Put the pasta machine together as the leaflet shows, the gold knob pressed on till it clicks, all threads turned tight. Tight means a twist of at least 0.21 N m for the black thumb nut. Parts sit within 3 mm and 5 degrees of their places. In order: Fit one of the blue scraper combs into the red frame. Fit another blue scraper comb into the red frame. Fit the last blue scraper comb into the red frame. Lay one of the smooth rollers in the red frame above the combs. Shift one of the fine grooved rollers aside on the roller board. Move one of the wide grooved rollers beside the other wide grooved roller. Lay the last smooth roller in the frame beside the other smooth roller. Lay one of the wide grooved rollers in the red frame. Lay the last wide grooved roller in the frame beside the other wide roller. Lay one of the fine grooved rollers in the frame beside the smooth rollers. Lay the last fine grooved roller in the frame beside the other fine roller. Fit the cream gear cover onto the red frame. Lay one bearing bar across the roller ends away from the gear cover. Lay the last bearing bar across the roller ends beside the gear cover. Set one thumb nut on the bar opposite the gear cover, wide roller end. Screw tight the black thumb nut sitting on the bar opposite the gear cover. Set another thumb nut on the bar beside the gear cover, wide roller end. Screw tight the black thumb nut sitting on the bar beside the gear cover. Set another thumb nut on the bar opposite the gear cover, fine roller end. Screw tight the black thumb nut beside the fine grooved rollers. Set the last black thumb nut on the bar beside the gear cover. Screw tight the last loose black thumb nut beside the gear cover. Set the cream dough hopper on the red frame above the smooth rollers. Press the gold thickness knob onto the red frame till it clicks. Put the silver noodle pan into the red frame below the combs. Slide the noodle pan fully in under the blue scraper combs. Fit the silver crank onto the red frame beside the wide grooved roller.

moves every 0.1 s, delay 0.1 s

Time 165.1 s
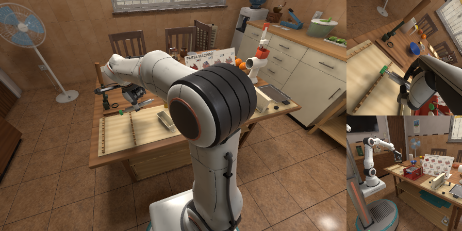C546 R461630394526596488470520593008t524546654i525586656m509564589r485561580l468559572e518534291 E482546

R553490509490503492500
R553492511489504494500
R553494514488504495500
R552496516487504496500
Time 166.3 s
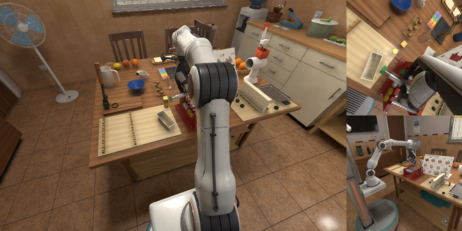C546 R525628418526578443479563575008t524546654i525587656m509564589r485561580l468559572e528553330 E482546

R528511539499499505500
R519511532501499504500
R512507523502498503500
R504502511
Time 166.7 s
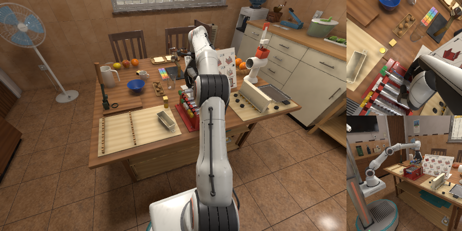C546 R536633434520579442472561574008t524546654i525587656m509564589r485561580l468559572e534571345 E482546

hold
R499498499
hold
R499499499501500500500
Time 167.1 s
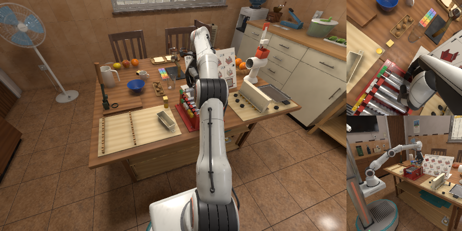C546 R537633435520579443472561574008t524546654i525587656m509564589r485561580l468559572e534572346 E482546

hold
R500498499
hold
hold
